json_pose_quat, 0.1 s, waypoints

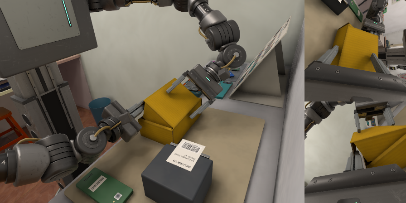R 419 56 108, 4 100 0, 79 -3 -61, 2. L 522 128 104, -51 -69 -52, -74 4 67, 99. Base. Camera 759 -339 404, -53 70 -48, 83 55 -11
{"right": {"position": [0.419, 0.056, 0.108], "rotation": [0.628, -0.639, -0.299, -0.329], "gripper": 0.002}, "left": {"position": [0.522, 0.128, 0.104], "rotation": [0.490, 0.694, -0.527, 0.007], "gripper": 0.099}, "base": [0.000, 0.000, 0.000]}

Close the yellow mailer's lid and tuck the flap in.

{"right": {"position": [0.418, 0.056, 0.113], "rotation": [0.639, -0.651, -0.275, -0.305], "gripper": 0.013}, "left": {"position": [0.521, 0.128, 0.103], "rotation": [0.490, 0.694, -0.528, 0.005]}, "base": [0.000, 0.000, 0.001]}
